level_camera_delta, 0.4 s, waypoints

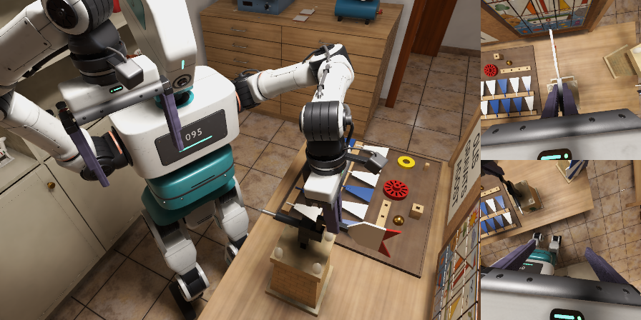R -200 372 403, 0 100 0, -83 0 -56, 128. L 153 571 389, 18 98 -8, -47 1 -88, 11. Base. Camera 888, -5 69 72, 100 8 0

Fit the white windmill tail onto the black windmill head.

R500500500 L500511500500500500490 B500500500
